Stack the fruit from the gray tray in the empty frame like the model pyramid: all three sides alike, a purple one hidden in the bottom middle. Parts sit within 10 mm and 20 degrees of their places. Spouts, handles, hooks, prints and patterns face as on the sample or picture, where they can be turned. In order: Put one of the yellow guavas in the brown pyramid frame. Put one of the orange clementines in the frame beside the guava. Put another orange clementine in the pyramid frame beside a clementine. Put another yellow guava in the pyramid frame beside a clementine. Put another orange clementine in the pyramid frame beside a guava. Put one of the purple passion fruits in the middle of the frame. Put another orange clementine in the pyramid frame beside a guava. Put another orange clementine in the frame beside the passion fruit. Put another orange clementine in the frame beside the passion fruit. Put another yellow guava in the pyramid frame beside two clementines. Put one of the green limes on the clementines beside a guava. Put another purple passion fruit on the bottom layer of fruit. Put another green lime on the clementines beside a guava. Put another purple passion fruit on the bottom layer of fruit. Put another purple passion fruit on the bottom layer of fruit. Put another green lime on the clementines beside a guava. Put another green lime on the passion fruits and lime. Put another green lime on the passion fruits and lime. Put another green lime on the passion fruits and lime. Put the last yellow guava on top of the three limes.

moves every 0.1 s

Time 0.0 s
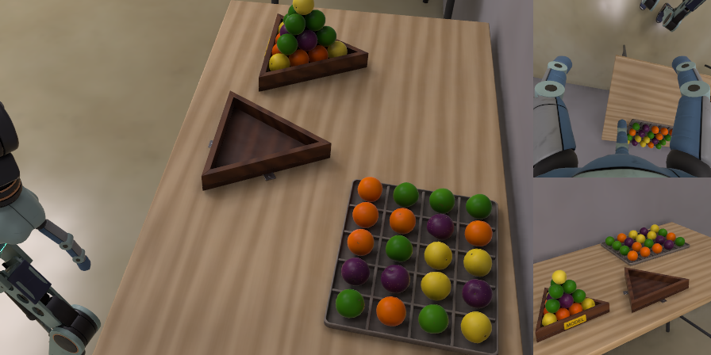C545 R408705411500600499547501588142t500418647i571541647m429541647e357612477

hold
B502502502
B507507507
B513514514
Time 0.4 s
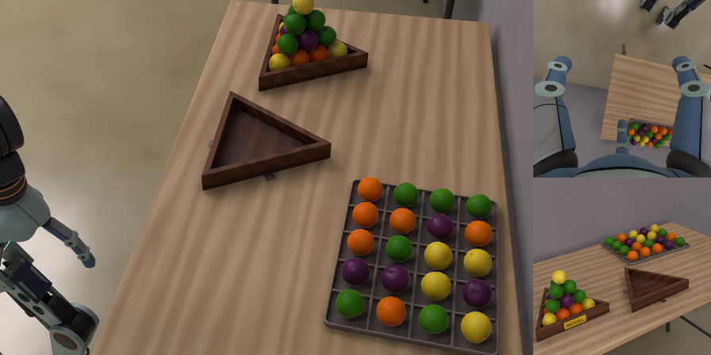C545 R411704413500600499545501589142t500418647i571541647m429541647e359612477

B519521521
B524527526
B528532531
B531535534
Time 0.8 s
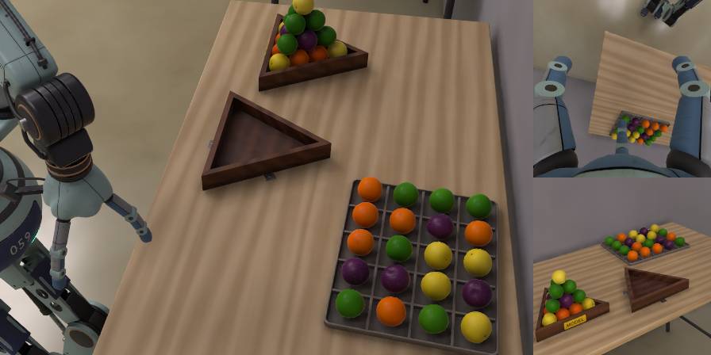C545 R433704425500600499538501592142t500418647i571541647m429541647e374612484

B532535535
B531534534
B528532531
B524528527
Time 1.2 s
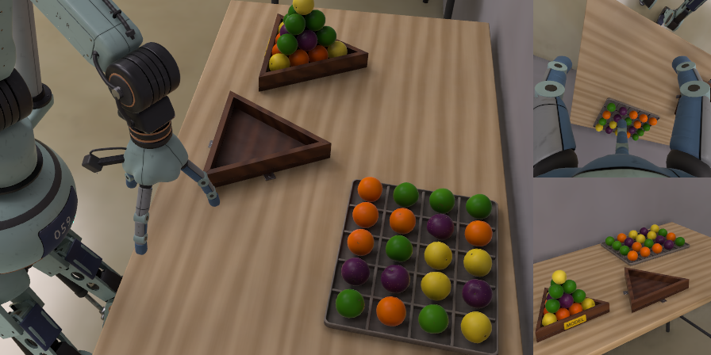C545 R458705441500600499529501596142t500418647i571541647m429541647e393612494

B519522522
B514515516
B508509509
B507502503
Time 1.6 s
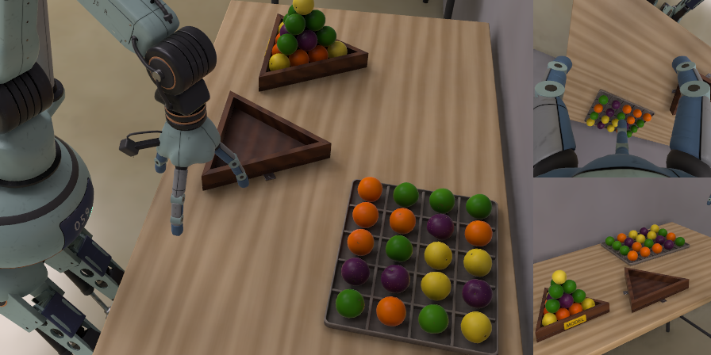C545 R467705449500600499525501597142t500418647i571541647m429541647e402612500

B515498500
B529495500
B538494500
B537495500
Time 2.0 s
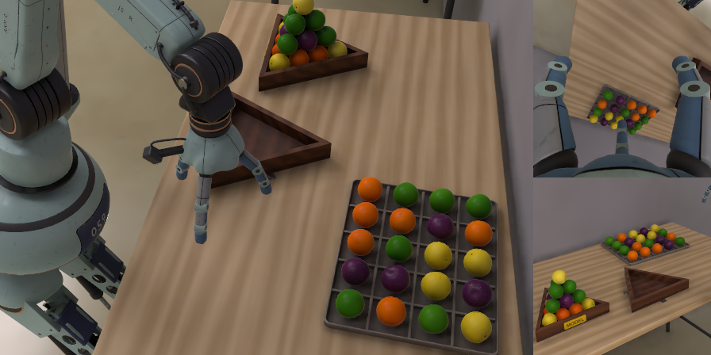C545 R479705443500600499525501597142t500418647i571541647m429541647e411612496

B524498500
hold
hold
hold
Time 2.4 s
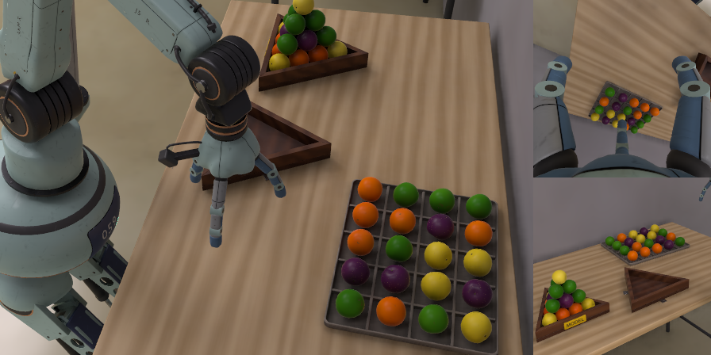C545 R481704443500600499525501597142t500418647i571541647m429541647e417612494

hold
hold
hold
hold
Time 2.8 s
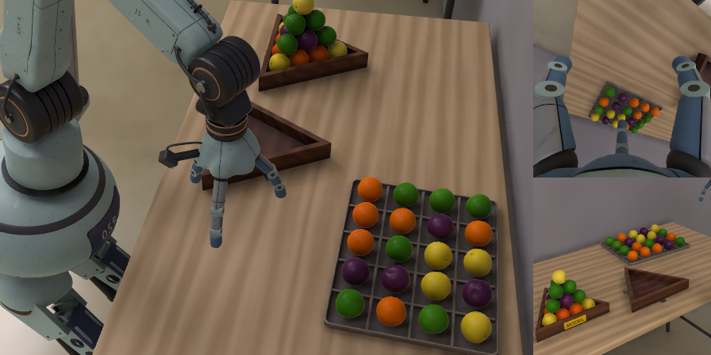C545 R482704442500600499525501597142t500418647i571541647m429541647e417612494

hold
hold
R505502501t500505500i495497500m505497500
R510505503t500512500i490494500m510494500
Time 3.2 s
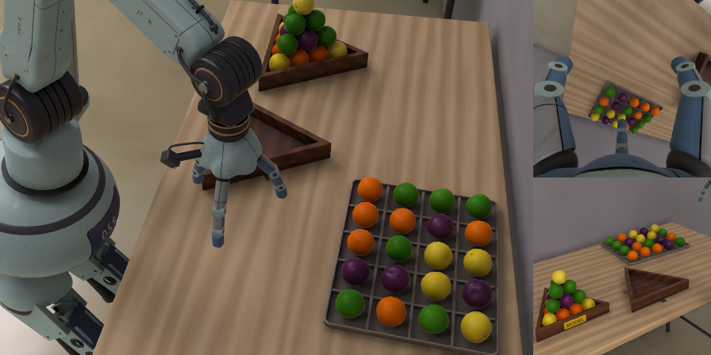C545 R483705443500600499525501597141t500421647i568539647m432539647e418613494

R517508505500501500500i490494500m510494500
R523511507500502499500t500509499i491495499m509495499
R528514509500503498500t500506500i491495500m509495500
R532515510500504497500t500506500i490495500m510495500
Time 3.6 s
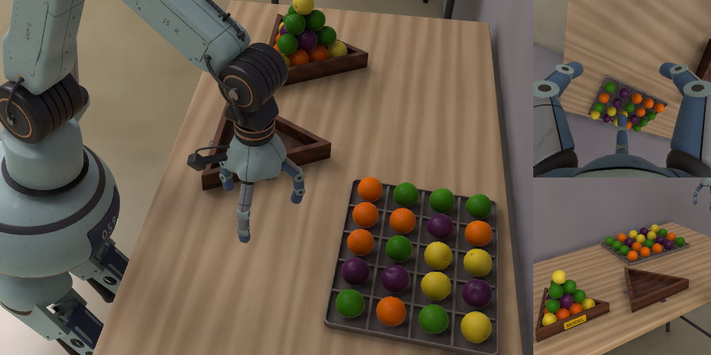C545 R494710446502600499528500596113t500433647i555532647m445532647e424615491

R534517511500505497500t500506500i490494500m510494500
R535517511501505497500t500507500i490494500m510494500
R535517511501505497500t500508500i490494500m510494500
R534517510500506497500t500508500i490494500m510494500
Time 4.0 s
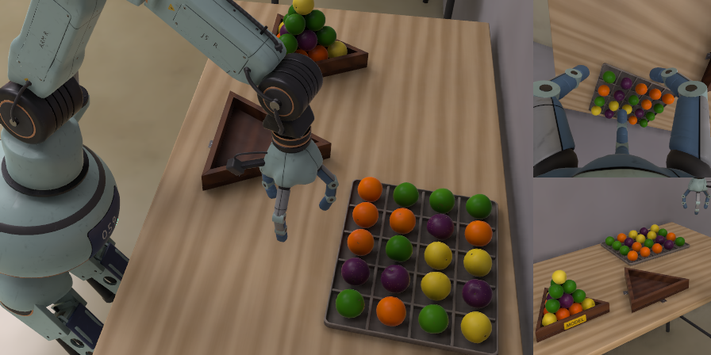C545 R509718450505600499535499594089t500442647i543525647m457525647e434620488

R534517510500506497500t500508500i490494500m510494500
R534516511500505497500t500508500i490494500m510494500
R535516511500505497500t500509500i495497500m505497500
R535517511500505497500t500511500i496498500m504498500
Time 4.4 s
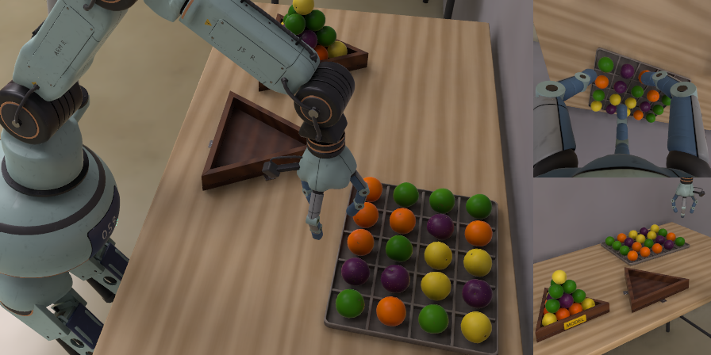C545 R525725455509600499543497590067t500453647i534519647m466519647e444626486

R535517511501505497500t500512500
R535517511501505497500t500506499i490494497m510494497
R534517510500505497500t500504500i499499500m501499500
R534516510500505497500t500508498i491495497m509495497
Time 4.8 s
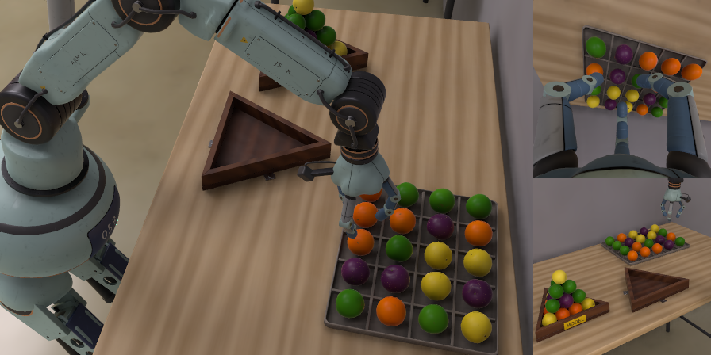C545 R540732459512599498550495587053t500462646i529516646m471516646e455635485

R534516511500505497500t500502500i504502501m496502501
R535517511500505497500
R534517510500505497500t500497501
R534517511500505497500
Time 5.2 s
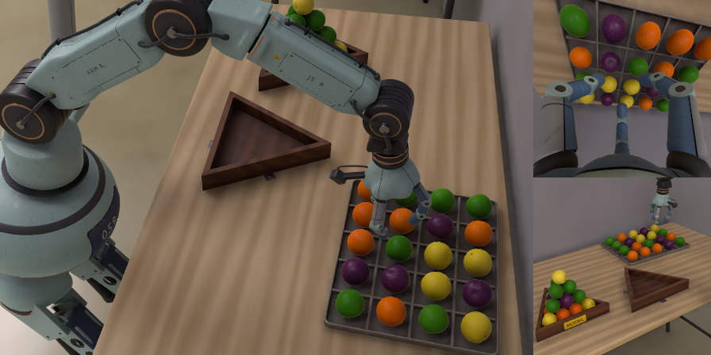C545 R555740463515599497556493583056t500464646i531518646m469518646e465645486

R534517511500505496500
R534517511500505496500
R534519510500505497500
R533521510500505497500
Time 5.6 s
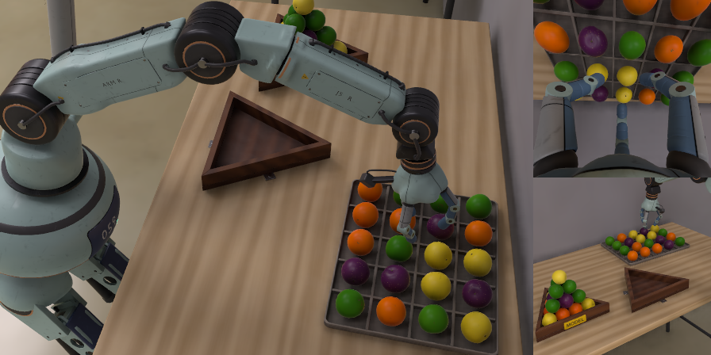C545 R570748468519598496562491578057t500463646i532518646m468518646e475660487

R530523508
R525523507500502498500
R517521505
R509517502
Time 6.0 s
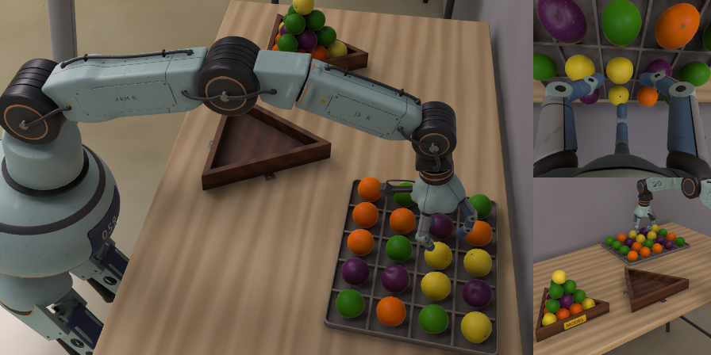C545 R579757470521598496564490576057t500463646i532518646m468518646e482677489

R503510500
hold
hold
hold
hold
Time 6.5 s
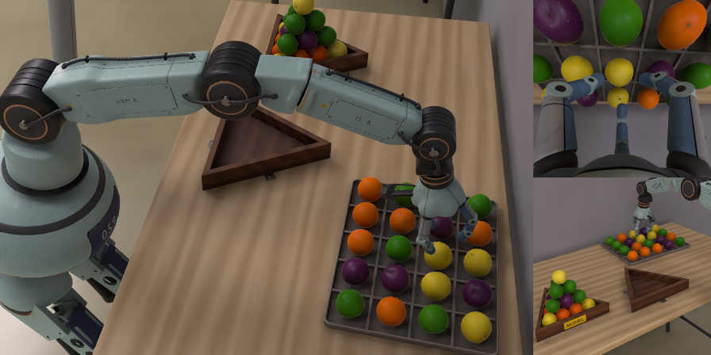C545 R580759470521598496564490576057t500463646i532518646m468518646e483679488

R500507499
R501515498
R501520497
R501521497
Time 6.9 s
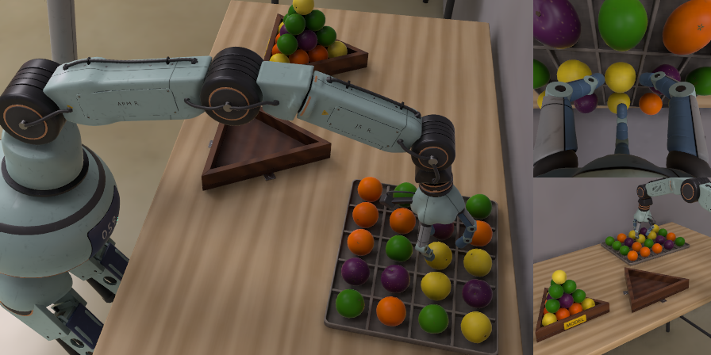C545 R580764469521598496564490576057t500463646i532518646m468518646e483683488

R501516498
R500511499t500505500i496498500m504498500
R500506500
R500503500t500505500i496498500m504498500
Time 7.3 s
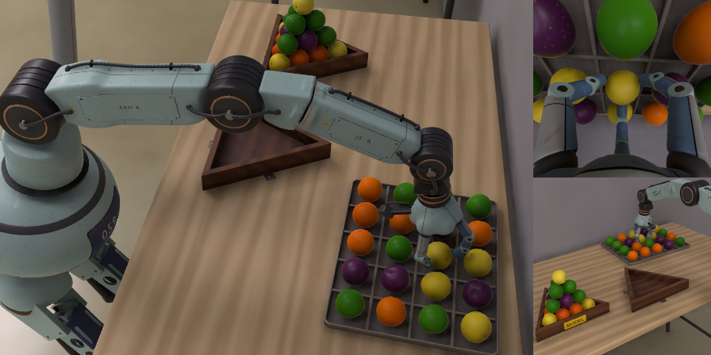C545 R580769469521598496564490576051t500467647i530517647m471517646e484686488

Rt500500501i500501500m501500500
R500501500t500503499i496498499m504498499
Rt500506498i491495497m508495497
Rt500509497i488493496m512493496
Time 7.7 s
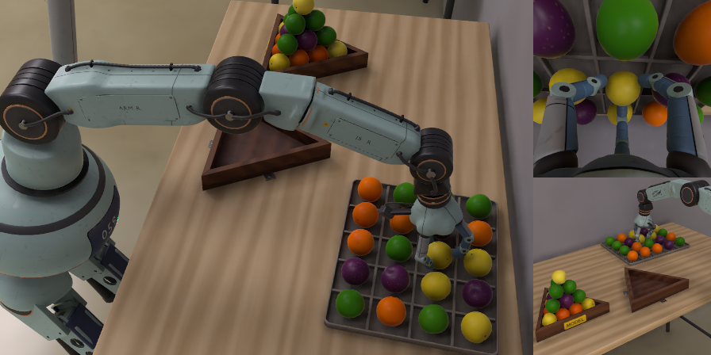C545 R580769469521598496564490576049t500468646i528517646m472516646e484686488

hold
hold
R500498500i490494497
R500495500m510495497
R499490500
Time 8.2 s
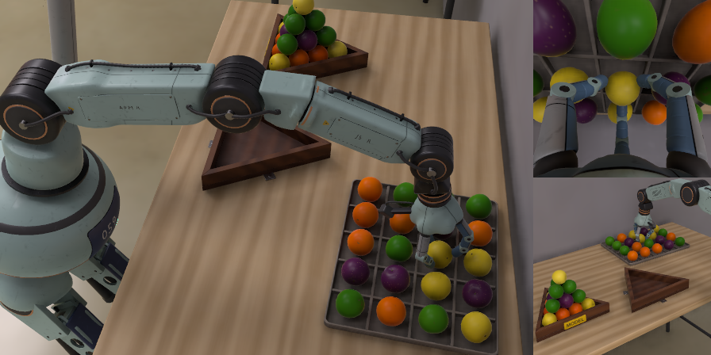C545 R580768469521598496564490576047t500469646i528516646m473515646e484686488

R498486502
R495479506
R489477511501500501500
R482475518
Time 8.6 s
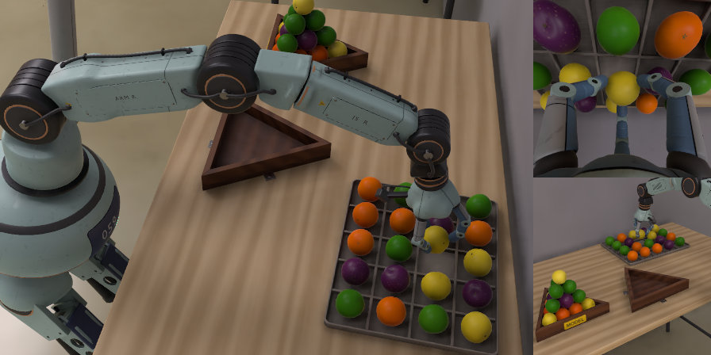C545 R577760472521598496564489576047t500469646i528516646m473515646e482676489

R476478525500501502500
R470480532
R467484536500500503500
R465486538501500503500
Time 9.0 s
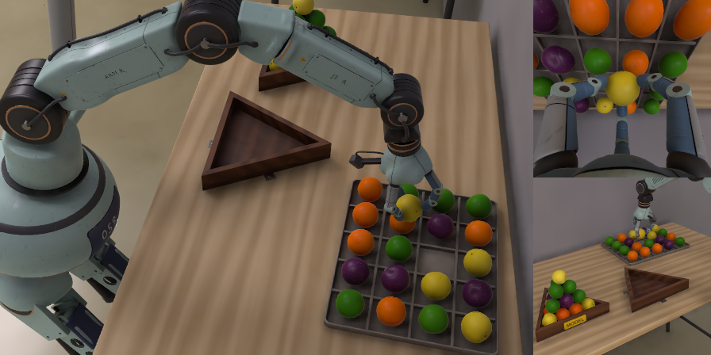C545 R564752487518598496565491576047t500469646i528516646m473515646e474656495

R465487538501500503500
R464487539501500503500
R465487539501500503500
R465488539500500504500
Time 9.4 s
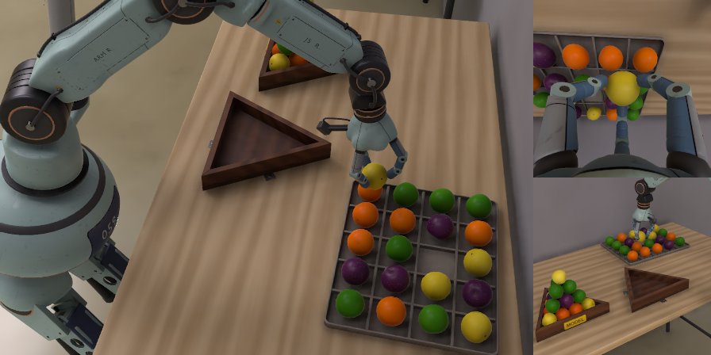C545 R549746504515599497565492576047t500469646i528516646m473515646e465642503

R465488539500500504500
R465489539501501503500
R465491538501501503500
R465494539501500503500
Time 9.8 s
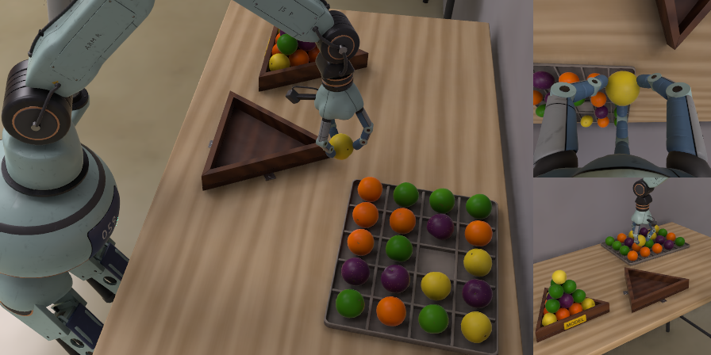C545 R534742521512599498566494575047t500469646i528516646m473515646e456632509

R465497539501500503500
R464499539501500503500
R464501539501500503500
R464503540501500503500
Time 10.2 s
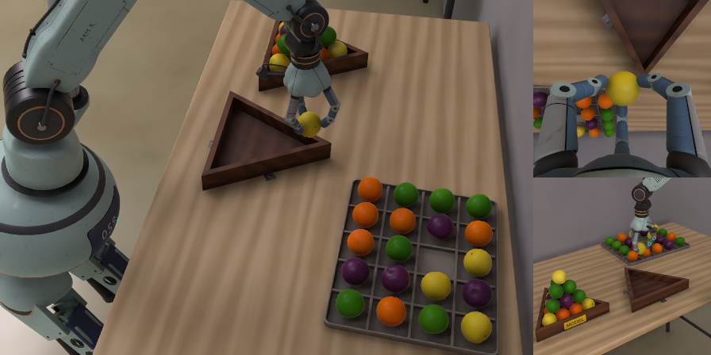C545 R519742539508600499566496575047t500469646i528516646m473515646e449627515

R464505540501500503500
R465506539501501503500
R464505539501500503500
R464505539501500503500
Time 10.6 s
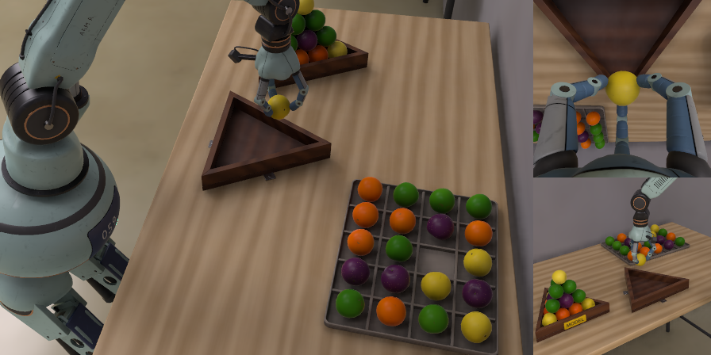C545 R503744557504600500567497575047t500469646i528516646m473515646e444625521

R465506538501500503500
R466507538501500503500
R466509538501500503500
R470513532m509494497
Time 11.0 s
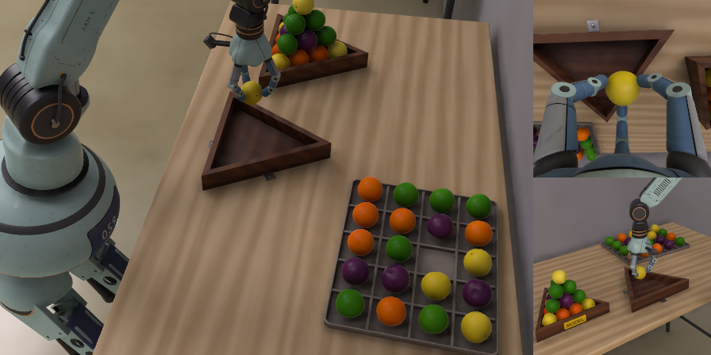C545 R488748574501600500567499574047t500469646i528516646m473515646e441625529

R477516525
R486516515
R494515506500500501500
R499509502
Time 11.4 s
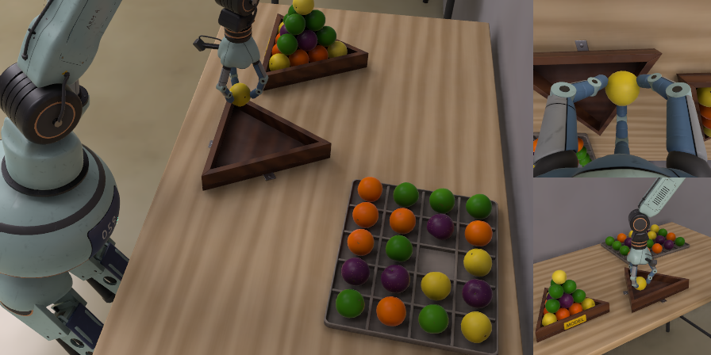C545 R483755579500600500567500574047t500469646i527516646m473515646e442628535

hold
hold
hold
hold
R500508499
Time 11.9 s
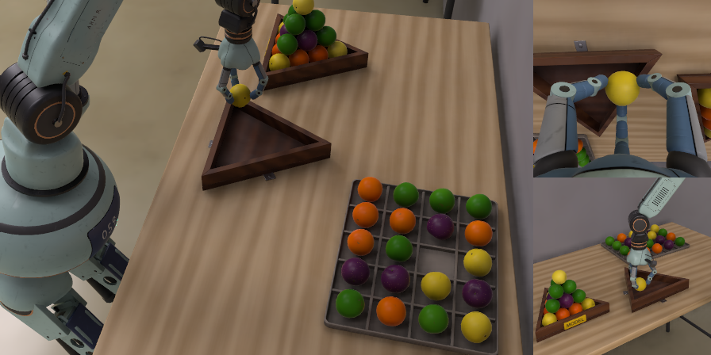C545 R483755580500600500567500574047t500469646i527516646m473515646e443628535

R500517499
R501521499
R501520499500500499500
R500516499
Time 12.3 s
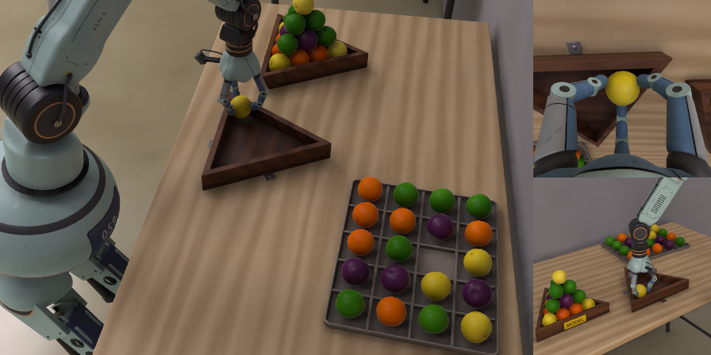C545 R483764579500600500567499574047t500469646i527516646m473515646e446632538

R500512500t500506498i493495498m507496498
R500507500t500502499i498498499m502499499
Rt500499500i501501500m499501500
R500500500t500497500i503502500m497502500
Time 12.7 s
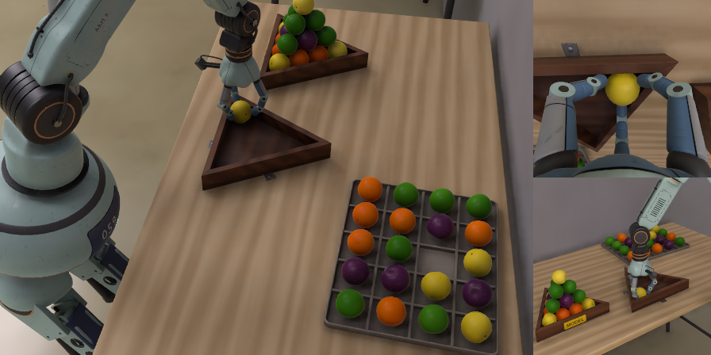C545 R483767579501600500567499574050t500467646i529516646m471516646e448634539

Rt500497500
Rm498501500
Rt500498500i501501500
R500499500i501501500m499501500
R500491500
R502482498500501500500
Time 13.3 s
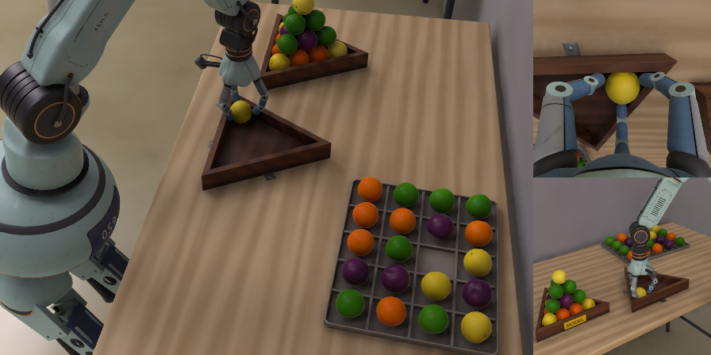C545 R484765579501600500567499574056t500464646i531518646m469518646e447633539

R507473489500503500500
R514469478500505500500
R521475466500509500500
R526485458500514500500
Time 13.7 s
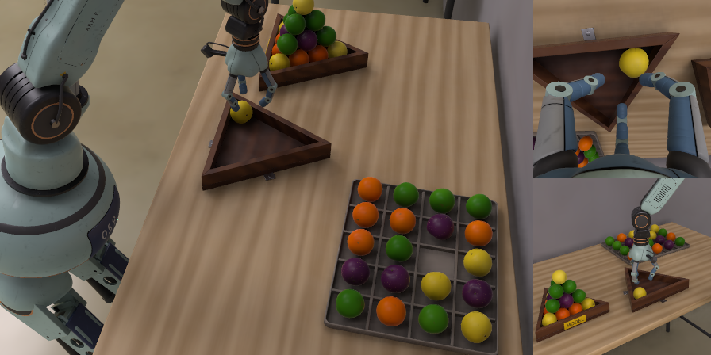C545 R489753570501600501573499569056t500464646i531518646m469518646e443627530

R529494455500516500500
R529499453499516500500
R529500453499516500500
R529500454499515500500
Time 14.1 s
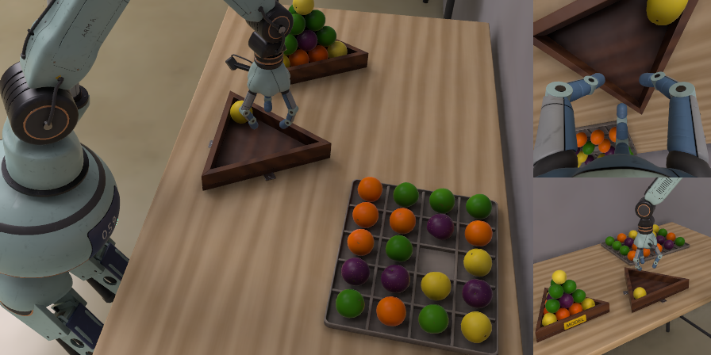C545 R501752549501600501587499549056t500464646i531518646m469518646e446627520

R530500453499515500500
R530500454500516500500
R529501454500516499500
R530501453499516499500
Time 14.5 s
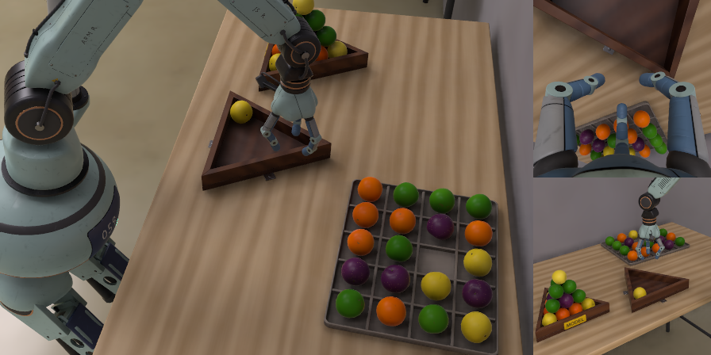C545 R514752529501600501596499528056t500464646i531518646m469518646e452629512

R530500453499516500500
R530500453499515500500
R529501454499515499500
R529501455499516499500
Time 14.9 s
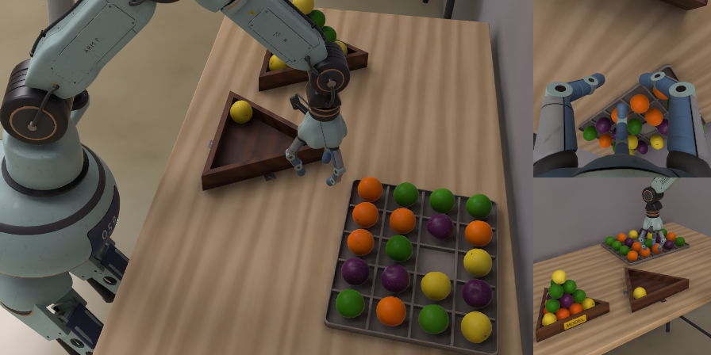C545 R526752508501600500600499504056t500464646i531518646m469518646e458634504

R529500454499516500500
R529502454500515500500
R529506454500513499500
R527510458499511499500
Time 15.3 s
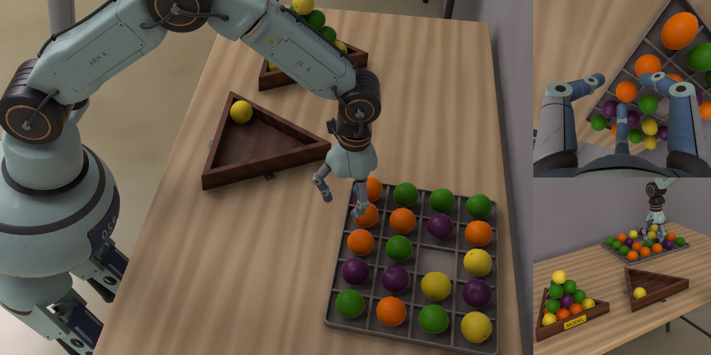C545 R538753487500600500598500482056t500464646i531518646m469518646e465643495

R520516470499507500500
R511519483
R504513493
hold
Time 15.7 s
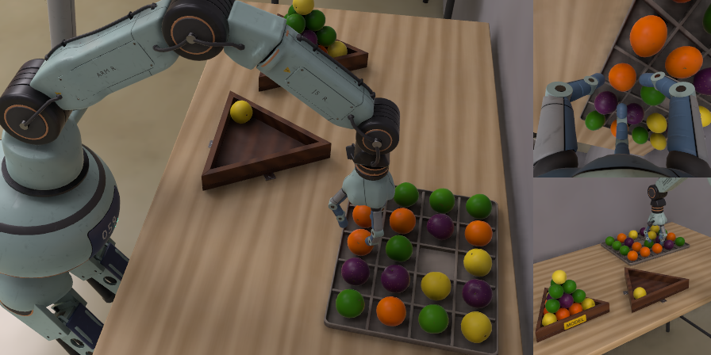C545 R544760478500600499597500476056t500464646i531518646m469518646e470651491

hold
hold
hold
R501506500
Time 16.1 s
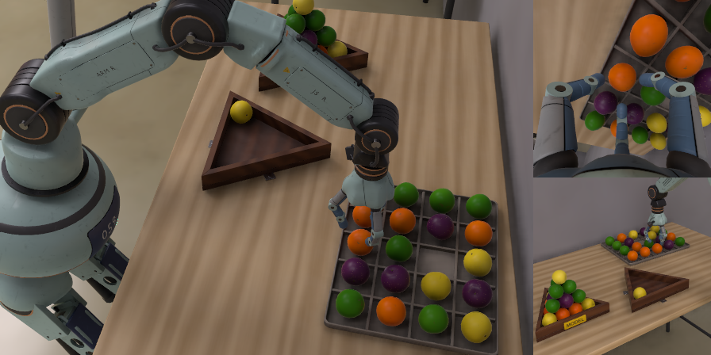C545 R544760478500600499597499476056t500464646i531518646m469518646e470651491

R501513500
R500517500500500499500
R500516500
R500514500
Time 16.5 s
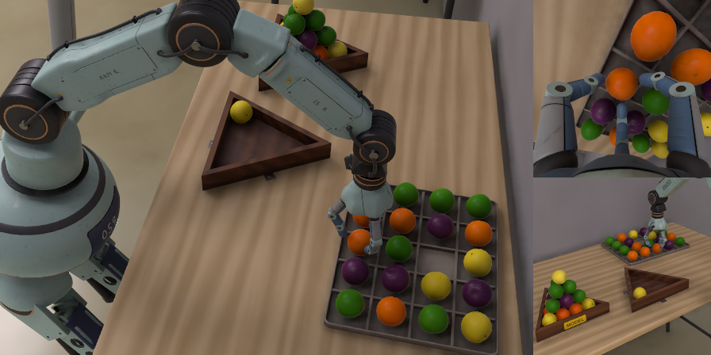C545 R544767478501600499597499476056t500464646i531518646m469518646e472654491

R500510500t500504500i496498500m504498500
R500505500
R500503500t500504500i496498500
Rt500501500i496498500m501500500
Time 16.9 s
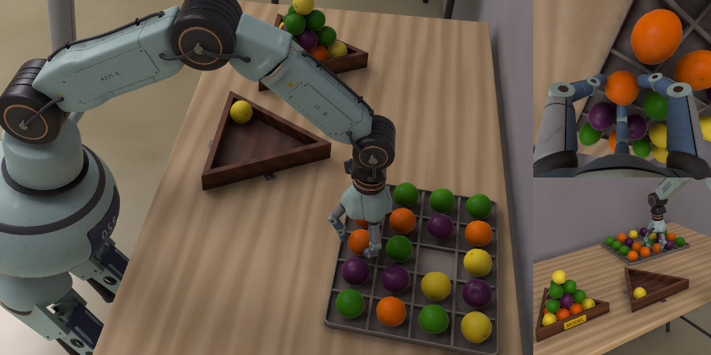C545 R544769478501600499597499476050t500467646i528517646m471517646e473655490

Rt500502499i497498499m503498499
Rt500505499i494496498m507496498
Rt500509497i490494496m511493496
Rm511494497
Rt500508498
